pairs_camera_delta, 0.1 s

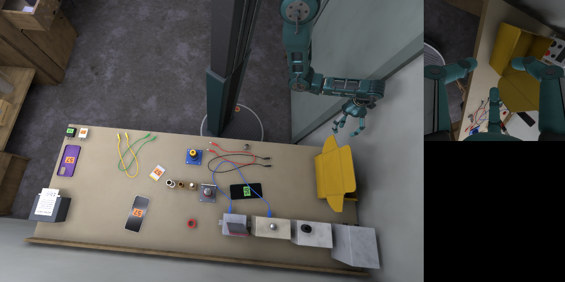R 622 -54 992, -5 78 62, -28 59 -76, 62, tips 0 -39 152, 34 20 153, -34 20 152. Base. Camera 1072, 1 -30 -95

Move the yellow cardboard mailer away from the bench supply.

position x=+4 y=+50 z=-2 rotation rx=-0.9 ry=-5.5 rz=-4.1 grip=+1 thumb thumb_x=+0 thumb_y=+0 thumb_z=+0 index index_x=+1 index_y=+0 index_z=+0 middle middle_x=+0 middle_y=+0 middle_z=+0 | base forward=+0 left=+0 turn_left=+0.0
